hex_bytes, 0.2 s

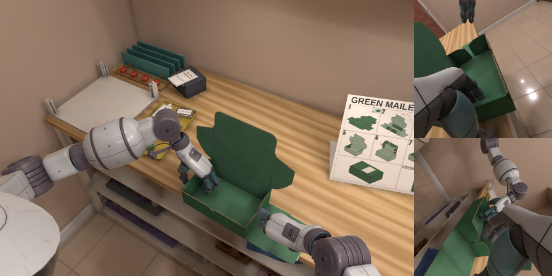R 173 845 455, 18 84 51, -85 -13 52, 84, tips 21 6 153, 30 110 155, 6 110 155. L -77 942 686, -9 100 4, -91 -10 41, 59, tips 21 -19 153, 30 -98 155, 5 -97 154. Base. Camera 1770, -3 72 69, 100 4 0

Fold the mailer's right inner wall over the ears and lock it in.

8157757E680679F7873DB80080080080080080080080D800800800800800800800885800800800800800800800800800800800800
